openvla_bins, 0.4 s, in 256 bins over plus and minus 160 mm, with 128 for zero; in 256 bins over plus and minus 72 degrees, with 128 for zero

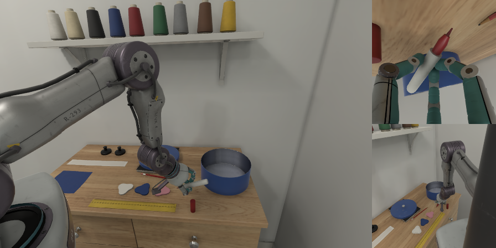R 11 211 614, 42 56 71, -5 -77 63, 12, tips 0 -21 124, 7 4 119, -7 4 120. Camera 494, -3 -92 -39

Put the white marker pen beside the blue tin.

133 120 133 176 159 159 0 128 128 128 128 128 128 128 128 128
